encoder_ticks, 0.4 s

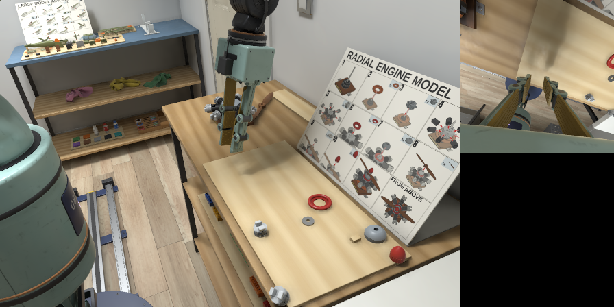R joints 0 39 127 -5 29 -8, 543 -12 901, -26 -5 -96, 23 -97 -2, 36. Torso joints 166. Camera 292 -753 1353, 26 80 -53, 93 -36 -9
2044,2489,3493,1989,2383,1956,36,166

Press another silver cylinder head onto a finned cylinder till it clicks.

2126,2570,3344,1925,2642,1980,36,166
